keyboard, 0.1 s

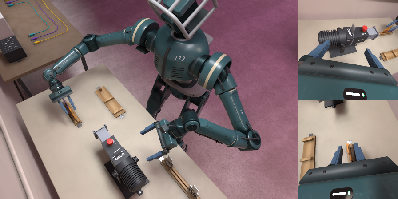R -424 918 631, 45 68 -58, -79 0 -62, 34. L -11 787 367, -79 58 -19, -23 0 97, 109. Base. Camera 1008, 0 79 61, 100 0 0

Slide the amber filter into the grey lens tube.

R> x34
